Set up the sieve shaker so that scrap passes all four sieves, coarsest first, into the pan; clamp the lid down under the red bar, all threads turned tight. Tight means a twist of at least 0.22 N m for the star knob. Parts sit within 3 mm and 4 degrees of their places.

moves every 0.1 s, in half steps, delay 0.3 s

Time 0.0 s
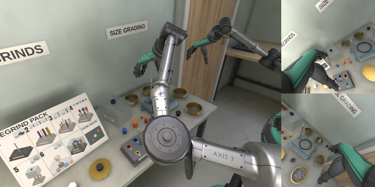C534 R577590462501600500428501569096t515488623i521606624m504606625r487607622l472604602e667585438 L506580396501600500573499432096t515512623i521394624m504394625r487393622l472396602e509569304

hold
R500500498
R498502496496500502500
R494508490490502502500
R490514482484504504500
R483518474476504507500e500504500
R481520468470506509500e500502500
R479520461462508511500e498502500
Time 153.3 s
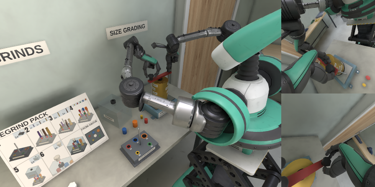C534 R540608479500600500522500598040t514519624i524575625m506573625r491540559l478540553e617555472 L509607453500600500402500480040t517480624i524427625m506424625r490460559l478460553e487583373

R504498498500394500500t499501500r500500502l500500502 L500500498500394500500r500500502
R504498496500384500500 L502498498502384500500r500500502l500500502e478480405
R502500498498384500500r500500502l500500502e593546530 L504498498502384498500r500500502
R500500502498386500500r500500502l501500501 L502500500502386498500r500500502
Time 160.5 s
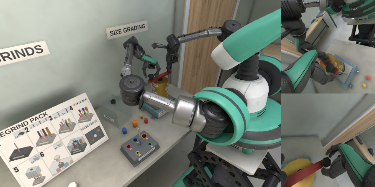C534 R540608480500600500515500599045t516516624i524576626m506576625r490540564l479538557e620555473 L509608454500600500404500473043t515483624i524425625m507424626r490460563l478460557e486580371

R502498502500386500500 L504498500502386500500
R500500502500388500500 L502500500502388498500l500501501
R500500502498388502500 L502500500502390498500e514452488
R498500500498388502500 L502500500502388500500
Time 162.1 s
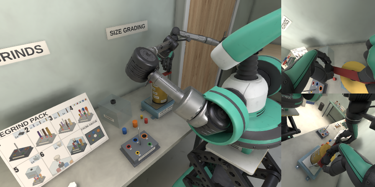C534 R539608480500600500438500422031t515525625i523573625m506569625r490540566l478538559e630580484 L509608454500600500597500475030t516475625i524432626m507428625r490460566l478461560e497554370

R502498498500612502500t503518495i499489498m499491497r500500497l500500498e538454485 L498498494500614500500r500500497l500500498e464556435
R500498498500610502500l500500498 L498498494500612500500r500500497l500500498
R500498498502610502500r500500497l500500498 L496498496500612500500t497482495i499508498r500500497l500500498
R498498498502610500500 L494498498500612498500
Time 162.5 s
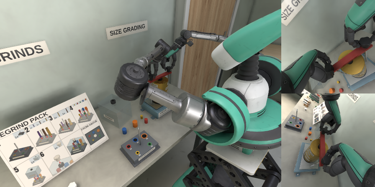C534 R540608480501600500401501488028t514527624i524571625m507568625r490540563l479540556e645574483 L510608454500600499552499415027t518473624i524433624m506430625r490460562l479460557e487563354

R498498498500612500500t504518495r500501497l500501498e433442478 L494498500500612498500i499507498r500499497l500499498e493540530
R496500498500616500500 L492498502500614498500
R496500500502616500500 L492498504502618498500
R496500500502612500500t503514497i499493499m500496499l500500499e401464464 L494498504502614498500t498486496i499505499m500509497l500500499e518520590
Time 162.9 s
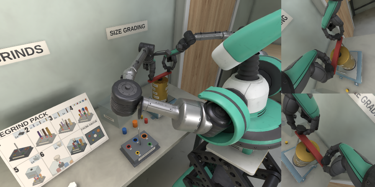C534 R540608479500600500421501561027t514526624i524570625m506567624r490540559l479540554e643565480 L510608453499600499476499403027t517474624i524434625m506430625r490460559l479460554e482573350

R496500502502594500500t501504500i500498500m500499500l500499500 L494498506500594498500t499496499i500501500m500503499r500500501l500501500
R496498502500560498500t501500500i500501500m500501500r500500501l500500501 L496498506500560498500t500501500i500499500m500499500l500500501
R496500502500488498500t502499500i500502500m500501500 L498498506500490498500t499502500i500499500m500499500
R498500502500424498500t503499500i500503500m500502500e563516524 L500498504500424500500t498502500i500499500m500498500e482490432
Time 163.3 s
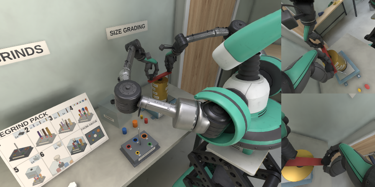C534 R540608479499600500489500599027t513525624i524569625m505566624r490541558l478541552e626555474 L509608452499600500414499449027t517474624i524434625m506430625r490459557l478459553e484579363

R500500502500390498500t503500500i500504500m500503500e595526534 L502500500500390500500t498502500i499499500m500497500
R502500500498384498500t501497500i500506500m500506500r500499501l500499501 L504498498502384500500t499506500i499495500m500494500r500501501l500501501
R502500502498386500500t500497499i500504500m501506500r500500502l500500502e589548528 L504498498502388498500t499505500i499494500m500496500r500500503l501502503
R500502502500390500500r500500502 L504500500502392498500t498504500i499494500r500500504l501501504
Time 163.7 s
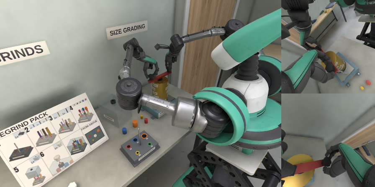C534 R540608479500600500489500599033t513521624i524571625m505568625r490541559l478540553e625555474 L508608453499600500414499449032t518477624i525430625m506429626r490459558l478459553e484579364

R500500502500392500500t501498500i499500500m501503501r500500502l500500502 L502500500502394498500i500498500r500500503l501500504e511456478
R500498502498392500500r500500502 L502498500500392500500r500500502
R500498500498392502500t500500501r500500502l500500502 L502498502500392500500r500500502l500500502e525442525
R498500500498390502500t500501500i500499500m500499500r500500505l501499504e485560520 L502500504500390500500t500499500m500501500r500500504
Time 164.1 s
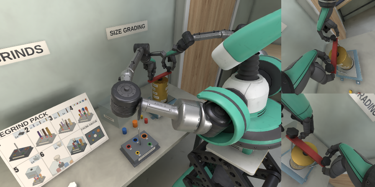C534 R540608479501600500422501562042t514518624i524576626m506574625r490541560l478540555e643564480 L509608453500600500476500403042t516482624i524424625m506424626r490460561l479461556e482573349

R498500502498386500500t500505500i500495500m500494500 L500500504500386500500t500495500i500505500m500506500
R496500502498384500500t500506500i500495500 L500500504500384500500l500500501
R496498500498384500500i500495500m500494500 L500500504500382500500t500495500i500505500m500506500e556456593
R498500498498384500500t500504500i500499500m500495500 L500500502498384500500t500496500i500505500m500501500
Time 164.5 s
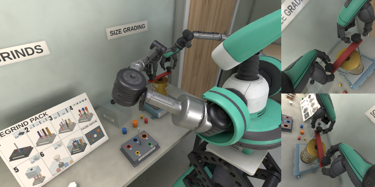C534 R540608479501600501400501491043t515517625i523576626m507576626r490541563l478540557e645574483 L509608453500600500549500413043t515482624i524424625m506424626r491460564l479461559e487562353

R500500498498426500500t500504500e434504492 L502498500498426502500t500496500i500505500
R500500500500496500500t500502499i500497499m500498499 L504498498498496500500t500499500i500501500m500502499
R504498500502558500500t501508498i500494499m500496498r500500498l500500498 L504498496498556500500t501492498i499502499m500507498r500500498l500500499
R504498498502594500500t501515496i499490498m499492496r500500497e586488506 L502500494498594500500t501486496i499505498m500509497r500500497l501500497e454524427
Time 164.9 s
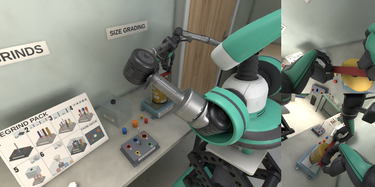C534 R539608480500600500439500421032t515523625i524572626m506569626r490540566l479539560e629581484 L509608454500600501597500477033t515477625i524430625m506429626r491460566l479461560e497553370

R504498500500612502500t502518495i499489498m499490496l501500497 L502500496498610500500i499506498
R504498500500616502500r500500497l501501497 L502498496500614500500t499486496i499507498m500509497r500500497e452546413
R502498498500616502500t504518495i498489497m500491497r500500497e554456487 L500498496500614500500t499485496i499508498r499500497l501500498
R502498498500614502500l501500498 L500498496500612500500t499483495i499509498m500510497l500500498
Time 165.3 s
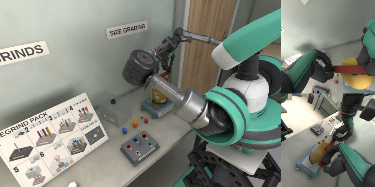C534 R539608480501600501422501438029t514526624i524571625m506568625r490540565l479539558e635580485 L509608454500600500589500454029t516475624i523431625m506430625r491460565l479461559e494555365

R500498498502610502500r500500497l500500498 L498498496500610498500r500500497l500500498
R500498498502610502500 L498498498500610498500l500500498
R498498496502610502500m500493498r499500497l500500498e454448483 L496498500500612498500r500499497l500499498e480560516
R498498498502614502500 L496498500500614498500
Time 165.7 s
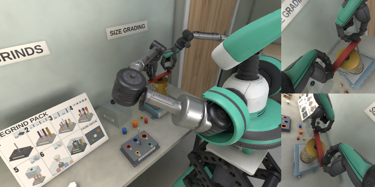C534 R540608480501600500401501514027t514526624i524570625m506566625r491540561l479540555e646572483 L509608453499600499528499404028t516474624i523432625m506430625r490460562l479461556e485565350

R496498498502614500500t504519495r500501498l500501498e413448474 L496498502500616498500i499508498r500499498l500499498
R496498500502616500500 L496498504500616498500
R496498500502606500500t503511498i499495499m500496499 L496498504500606498500t499490498i499504499m500505498
R496500500502588500500t501501500i500500501m500499500r500499501l500499501e421480470 L496498504498588498500t499499500i500501500m500501500r500500501l500500501
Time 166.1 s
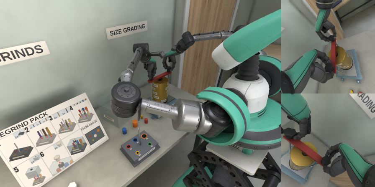C534 R540608479500600499440501580027t514525624i524569625m506566625r490540558l479540553e639563480 L509608453499600500452499412028t516474624i524432625m506430625r490459559l479460553e482576352

R496500502502560500500t501500500i500501500m500501500l500499501e447478471 L498498504498562498500t499501500i500499500m500499500
R496500502500530500500t502499500i500502500m500502500 L500498502498530498500t498502500i500499500m500498500
Rt503499500i500503500m500503500 Lt499502500i500499500m500498500
R498500500t503499500i500504500m500503500 L500498500t499502500i500498500m500497500
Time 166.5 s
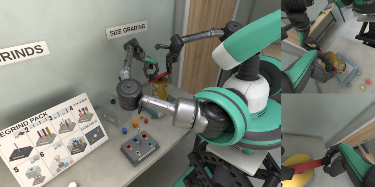C534 R540608479500600500508500600028t512524624i524569625m506566625r491541558l479540552e621557474 L508608453499600501406500467029t518475624i524431625m506430625r491459558l478459552e485581368

Rt504497500i500505500m500508500r500500502l500500502 Lt499505500i500495500m500496500r500500502l500500502
Rt503496500 Li499495500r499500503
Rm501505500r499501504l500501504 Lr500500504
Rt501499500r500500504l500500503 Li500499500r500500504l500500502
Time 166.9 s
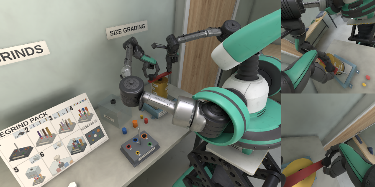C534 R540608479500600500522500598035t512521624i524572625m506569625r490540558l478540553e618555472 L508608453500600500402500479034t517477624i524429625m506428626r490459559l478459553e487581372

R502502498r500500504l500500503 L502498498t499501500
Rr500500502 Lr500500502
Rr500500502l501500502 Lr500500502l500500502
R500498500r500500502
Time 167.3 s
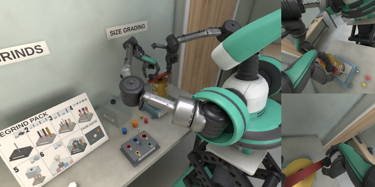C534 R540608479500600500522500598043t515517624i524576625m506575625r490540562l478540556e618555472 L508608453500600500402500479042t516482624i523424625m506424626r490459563l478459555e487581372

R500498500500496500500 L500500500500496500500r500501501l501502503
R500498500500458500500l500499501 L500500500500460500500
R500500502500416500500e573510524 L502500498500416502500l501501501e476490421
R502498500500390500500 L502498496500388500500
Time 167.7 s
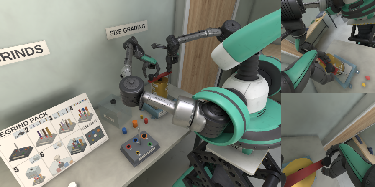C534 R540608479500600500521500598043t515518624i524576625m507575625r490540566l479540559e618555472 L509608453500600500402500479043t515482624i524424625m506424626r490459566l478460558e487581372

R502496498500384500500 L506496496502382500500
R502498500500384500500e591544528 L504498498502384500500e496468424
R500500502500386500500 L504500500502388500500
R500500502500388502500 L502500500502390498500
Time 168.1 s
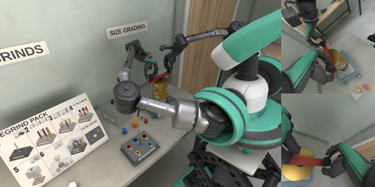C534 R540608479501600499463501593043t515518624i524576625m507575625r490540566l478539560e629557476 L508608453500600499431499428043t515482624i524424625m506424626r490460566l479461559e483579360

R500502502498388502500 L502500500502388500500e514454498
R498498502498388502500 L502498502502388500500
R498498502498388502500m500499500 L502498504502388500500m500501500e529442547
R498498502498388502500t500505500i500495500m500495500e456550515 L500498504500386500500t500495500i500505500m500506500
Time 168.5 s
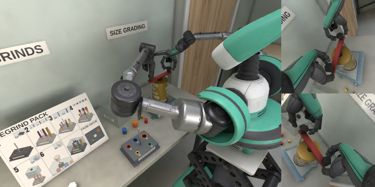C534 R540608479501600500408501538043t515518624i524576625m507575625r490540566l478539560e645567481 L509608453500600499503499400043t515482624i524424625m506424626r490460566l479461559e483572349

R498500500498386500500 L500498504500384500500
R498502500500384500500m500495500 L500500504498384500500i500505500m500506500e552460595
R496500500500384500500t500504500i499500500m500495500 L500500502498384500500t500496500i500505500m500501499
R498500500500426500500t500504500i500501500 L502500500498426500500t500496500i500505500
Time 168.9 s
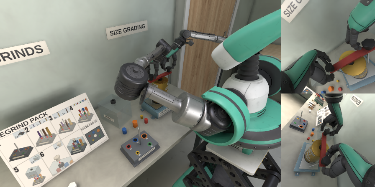C534 R540608480500600500408500461038t515520624i524573625m507573625r490540566l478539560e643577484 L509608453501600500573500432038t515480624i524427625m506427626r490460566l479461559e488561357

R500500498500496500500i500499500m499500500 L504500498498494502500
R504498498502558500500t499500500m500499500e558490507 L504500494498556500500t500499500i500501500m500502500e475506457
R506498498500594500500t500506499i500496500m500496499r500500499l501500499 L504498492498594500500t501492498i499504499m500505499r500499499l500500499
R504498498500610502500t501511497i499493498m500493497r500500497l501500497 L502498494498612500500t501485496i499508498m500509498r500500497l500500497e450534411
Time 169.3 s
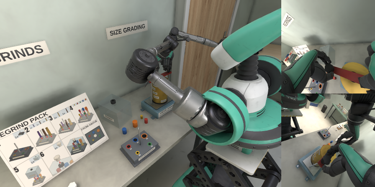C534 R539609480500600500448500414031t516524624i523573625m507568626r490540566l478539560e626582484 L509608454500600501599500487031t515476624i524432626m506428625r490460566l479461559e497556373

R502498500500616502500t502517495i499491498m500490496 L502500496500616500500t501482495i498512497m499510497
R502498498500616502500t503518495i499491498m499490496r500500497l501500497 L502500496500614500500r500500497
R502496498502612502500r500500497l501500497e530452485 L500500494500612500500t500482495i498512497m500511497r500500497l501499498e471550441
R500496498502610502500t502518495m499490497r500500497 L500498496500612498500l501499498
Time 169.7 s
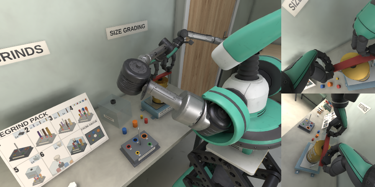C534 R539609480501600500407501464028t514526624i524570625m506567625r490540564l479539558e639580485 L509608453500600499571500429029t516474624i524431626m506430625r490460564l479461558e490559361

R498496498500610502500m500492497r500500497l500500498 L498498498500612498500r500500497l501499498
R498496498500612502500i499492498r500500497l500500498e450450485 L498500498500612498500m500511496r500500497l500500498
R498496500502614500500 L498500500500614498500
R496496500502614500500t504519495r500501498l500501498e411446474 L496498500500616498500r499499497l500500498
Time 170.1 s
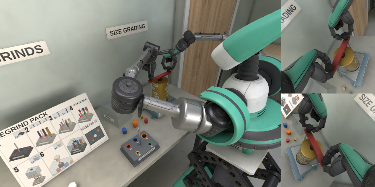C534 R540609480501600500409501541026t514526624i524569625m506565625r491540561l480539555e646571482 L509608453499600499500499400028t515474624i524432626m506430626r491460561l479460555e484569349

R496496500502616500500 L496498502500616498500
R496496500502608500500t503511498i499497500m500496499 L498498502502606498500t500490498i499506499m500506499r500500499e520510586
R496496500502588498500t501501500i500500501m500499500r500499501l500499501e421472466 L498498502502588500500t500499500i500501500m500501500r501501501l500500501
R498496502502540498500t502499500i500501500m500501500l500499501e465470473 L498498502500540500500t499501500i500499500m500499500
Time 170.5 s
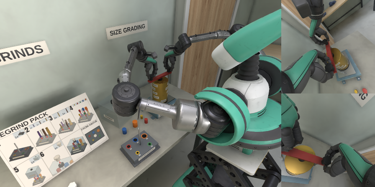C534 R540609479500600499466501594026t512525624i524568625m506565625r491540558l479540553e634562479 L509608453500600499428499431028t515474624i524432626m506430625r490460558l479460553e482578356

R498498504500466498500t503499500i500502500m500501500 L500500502498466502500t499501500i500498500m500498500r500500501
R498498502500410500500t503499500i500503500m500502500 L502500500500408502500t499501500i500498500m500497500
R500498500500386500500t502500500i500504500m500503500 L502500498500384500500t499502500i500498500m500497500e478482405
R502498500500384500500t501497500i500506500m500508500r500500502l500500502 L504498498502382500500t500505500i500494500m500495500r500500502l500500502
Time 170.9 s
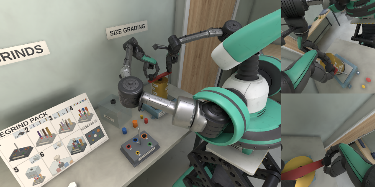C534 R540609479500600500510500600030t510522624i524569625m506566625r491539559l479539553e620556473 L509608453501600500405501469031t516476625i524431626m506429626r491460558l479460553e486580369

R502500502500384498500t501496500i500504500e585550526 L504500498502386500500t500505500m500497500r500500504l500501504
R500498504500386500500m500506500r499501504l500501504 L504498500502388500500r500501504
R500498502500388500500t501499500r499501504l500500503 L502498500502388500500i500499500l501501504
R500502500498388500500l500500503 L502502500502388500500r500500502l500500502
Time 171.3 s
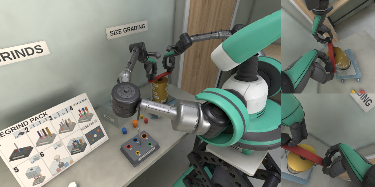C534 R540609479500600500437500578038t513520624i524574625m506572625r491539560l479539554e636562479 L509608453500600499456499410039t515479624i524426626m507425626r491460559l478460554e482577354

R498500502498388500500r500500502e500544512 L500498502502388500500l500500502e525448537
R498500502498386502500t501504500i500497500m500497500r500500502l501500502 L500500504500388500500t500496500i500506500m500504500r499499503
R498498502498384502500t501505500i500495500m500495500 L500500504500386500500t500495500i500507500m500506500e544444577
R498500500498384500500t500505500 L500500504500384500500t500495500i500507500
